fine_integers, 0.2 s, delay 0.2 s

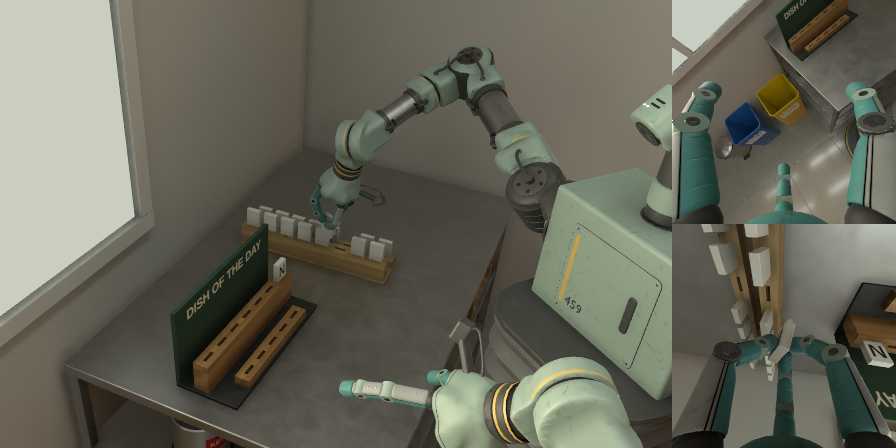R 230 -643 158, 8 -29 -95, 97 25 1, 12, tips 0 -17 147, 10 7 145, -9 7 145. L 491 69 363, 30 -70 -65, -90 -44 5, 142, tips 0 82 147, 71 -41 147, -71 -41 147. Base. Camera 840 519 991, -40 -74 -54, -89 44 6
23001,-64282,15839,17722,22783,-2607,1151,0,-1720,14687,1004,704,14542,-947,704,14538,49064,6892,36316,21158,-12927,9417,14210,0,8202,14656,7110,-4103,14653,-7109,-4105,14653,0,0,0

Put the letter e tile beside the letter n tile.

28443,-62378,16217,21635,20029,-2927,0,0,-1103,14463,667,388,14355,-632,375,14304,49059,6903,36314,21144,-12920,9433,14210,0,8202,14656,7111,-4104,14652,-7110,-4106,14652,-8,4,-1
